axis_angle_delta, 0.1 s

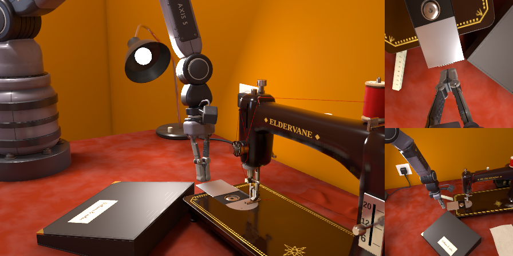R 367 272 802, 18 0 -98, 0 -100 0, 0. Camera 1009 -119 1093, -84 48 -26, 50 87 0

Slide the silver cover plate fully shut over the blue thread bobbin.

position: 0.1 0.0 -0.5; rotation: 0.80 -0.32 -0.51 0.1
